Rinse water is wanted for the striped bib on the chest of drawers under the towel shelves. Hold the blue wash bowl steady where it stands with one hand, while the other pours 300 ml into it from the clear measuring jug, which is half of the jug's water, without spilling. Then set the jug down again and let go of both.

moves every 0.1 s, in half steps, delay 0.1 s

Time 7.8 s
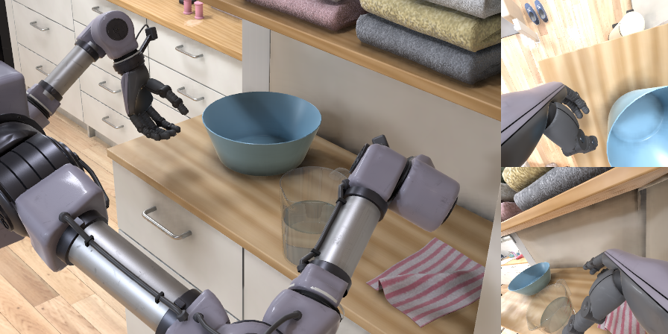C530 R551665520449559563576496565096t515488623i526605624m505606625r484606622l460602603e502662416 L464694634583543464539410484041t515481625i523425625m505425625r487424622l466424609e378693609

R501502496501500503500 L511498499475472505500
L511496499475474505500
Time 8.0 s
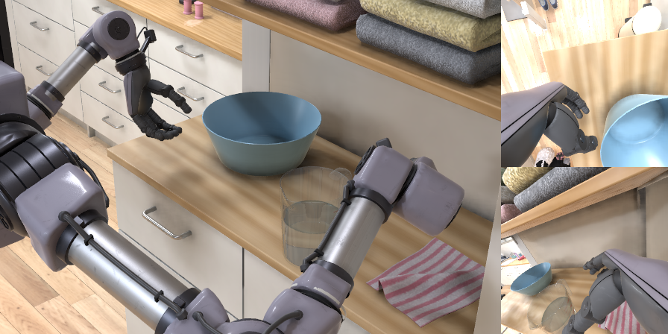C530 R551665519449558563576496565096t515488623i526605624m505606625r484606622l460602603e502661415 L466694634586541469542409497041t515481625i523425625m505425625r487424622l466424609e379693609

L509498499480480502500
L507498498487486502500
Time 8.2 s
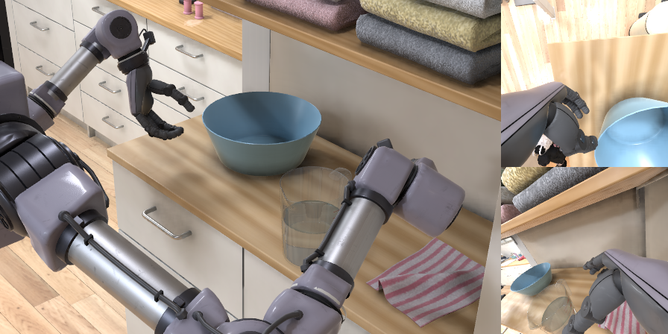C530 R551665519449558564576496565096t515488623i526605624m505606625r484606622l460602603e502661415 L467694634588540473543410508041t515481625i523425625m505425625r487424622l466424609e380692609

L504500499493492502500
hold
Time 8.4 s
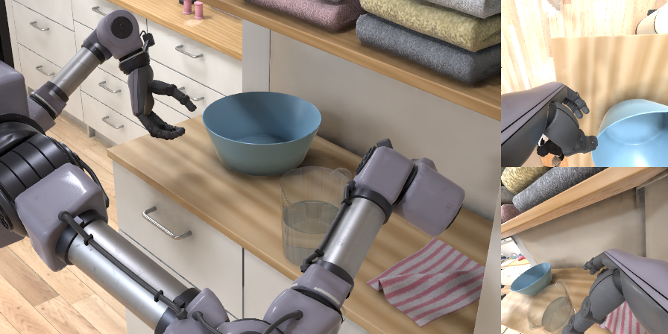C530 R551665519449558564576496565096t515488623i526605624m505606625r484606622l460602603e502661415 L467694634588540475543411512041t515481625i523425625m505425625r487424622l466424609e381692608

hold
L498500499500500500500
B501505500
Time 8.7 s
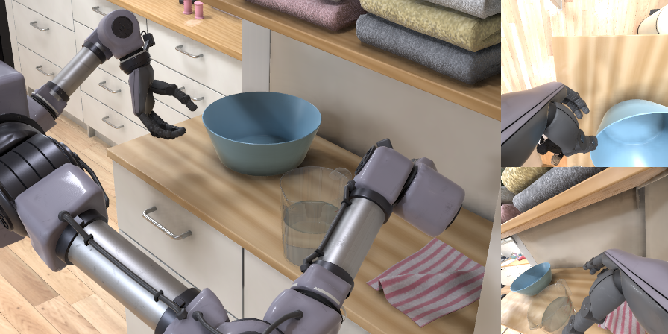C530 R551665519449558563576496565096t515488623i526605624m505606625r484606622l460602603e502661415 L467694634588540475543411512041t515481625i523425625m505425625r487424622l466424609e381692608

B502516500
B504532500
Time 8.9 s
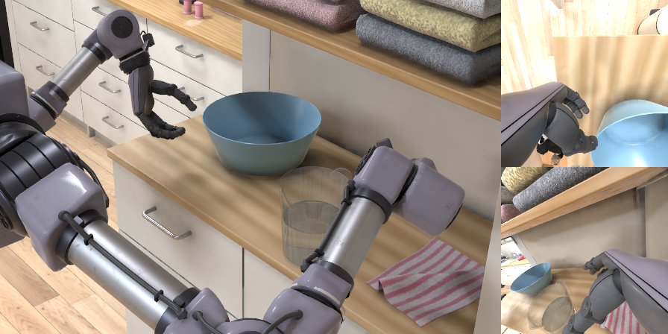C530 R551665520449558563576496565096t515488623i526605624m505606625r484606622l460602603e501661418 L467694635589539475543411513041t515481625i523425625m505425625r487424622l466424609e379692611

B506545500
B507554500
